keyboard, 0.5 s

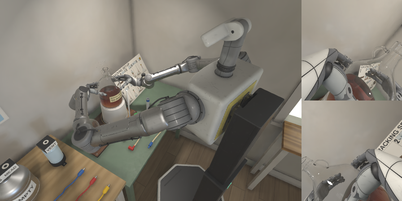R -242 787 1022, -84 1 -55, -55 -2 84, 104, tips 8 -16 131, 24 108 136, 9 108 136, -11 114 131. L -340 783 952, 71 40 58, 62 1 -78, 104, tips 8 18 130, 27 -112 135, 7 -110 136, -12 -113 131. Base. Camera 1107, 0 69 73, 100 0 0

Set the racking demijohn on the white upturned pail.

R> d26 r5 w18 x36 thumb 0 -4 0 index 1 8 -1 middle -1 6 1 L> a27 r5 s19 x41 index -3 -3 0 middle -1 -8 0
